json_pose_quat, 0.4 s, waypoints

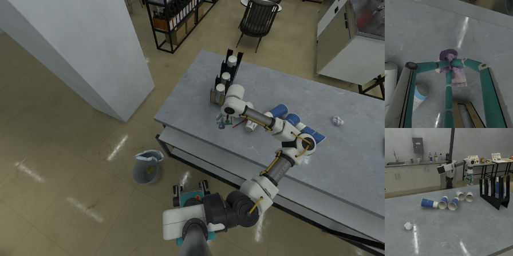R 529 -281 993, 1 0 -100, 77 64 1, 7, tips 0 -8 198, 9 5 199, -10 6 198. Base. Head -9 63. Camera 142 -18 1764, 45 -6 -89, -15 -99 0
{"arm": {"position": [0.529, -0.281, 0.993], "rotation": [0.002, 0.426, 0.905, 0.002], "gripper": 0.007, "thumb": [0.000, -0.008, 0.198], "index": [0.009, 0.005, 0.199], "middle": [-0.010, 0.006, 0.198]}, "base": [0.000, 0.000, 0.000], "head": [-0.152, 1.101]}

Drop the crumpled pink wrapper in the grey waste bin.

{"arm": {"position": [0.529, -0.281, 1.055], "rotation": [-0.001, 0.426, 0.905, 0.001], "gripper": 0.000, "thumb": [0.000, -0.001, 0.195], "index": [-0.002, -0.001, 0.194], "middle": [0.001, -0.001, 0.194]}, "base": [0.000, -0.001, 0.000], "head": [-0.152, 1.098]}
